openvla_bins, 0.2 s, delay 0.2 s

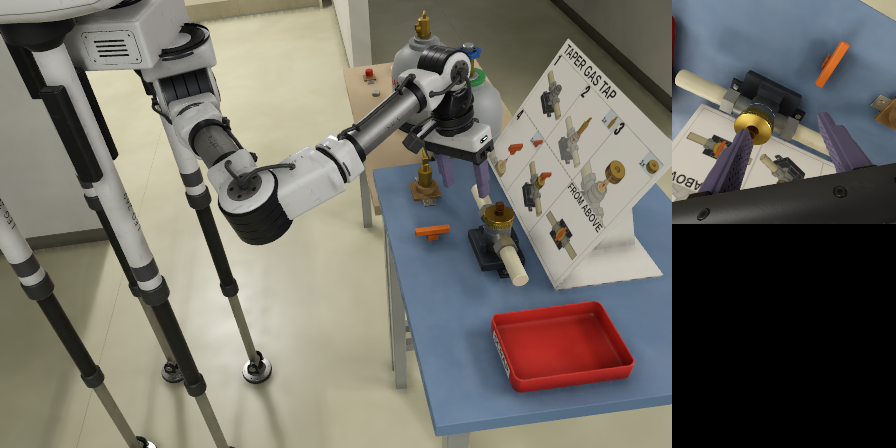R 230 -70 1041, 28 77 57, -66 -28 70, 66. Base. Camera 784, -10 -76 -64

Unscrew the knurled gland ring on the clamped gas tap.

140 130 122 147 187 184 162 128 128 128
